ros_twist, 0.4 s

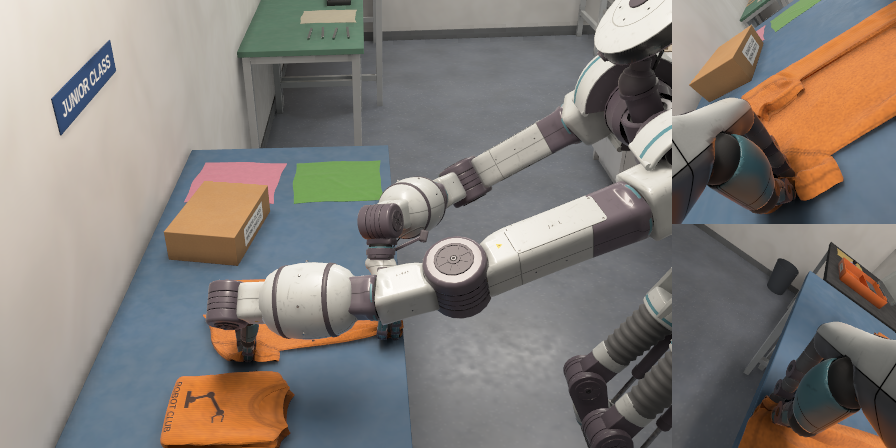R 626 95 821, 0 -2 -100, 4 100 -2, 0, tips 21 46 154, 32 63 155, 5 59 154. L 943 150 822, 1 -3 -100, -13 99 -3, 0, tips 19 -45 154, 27 -65 155, 6 -61 155. Base. Camera 687 1425 1892, 3 -86 -51, -100 -2 -4

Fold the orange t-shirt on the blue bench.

right_twist: {linear: {x: -0.002, y: -0.004, z: 0.030}, angular: {x: 0.03, y: -0.01, z: 0.00}}
right_gripper: {position: 0.000}
right_thumb: {thumb_x: 0.000, thumb_y: 0.000, thumb_z: 0.000}
right_index: {index_x: 0.000, index_y: 0.000, index_z: 0.000}
right_middle: {middle_x: 0.000, middle_y: 0.000, middle_z: 0.000}
left_twist: {linear: {x: 0.002, y: -0.017, z: 0.061}, angular: {x: -0.04, y: -0.07, z: 0.01}}
left_gripper: {position: 0.000}
left_thumb: {thumb_x: 0.000, thumb_y: 0.000, thumb_z: 0.000}
left_index: {index_x: 0.000, index_y: 0.000, index_z: 0.000}
left_middle: {middle_x: 0.000, middle_y: 0.000, middle_z: 0.000}
cmd_vel: {linear: {x: 0.000, y: 0.000}, angular: {z: 0.000}}
